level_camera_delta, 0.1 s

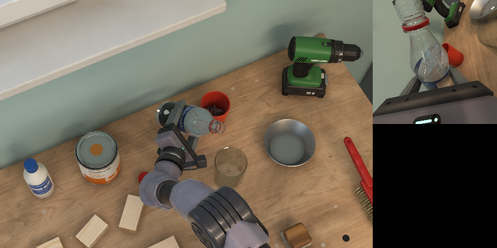R 48 1447 695, 26 36 89, 52 73 -45, 73. Camera 1565, 3 91 42, 100 -3 0

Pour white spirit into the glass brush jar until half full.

R508506495509509510497
